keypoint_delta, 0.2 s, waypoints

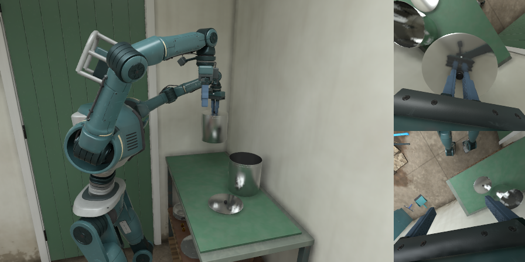R 30 151 862, 0 100 0, 1 0 100, 110. L 117 318 1449, 1 100 -1, -77 1 64, 16. Base. Camera 1536, 1 30 95, 100 -2 0

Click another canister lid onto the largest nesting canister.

R498500498501499501501499501 L498495498513499491489499511 B497508434
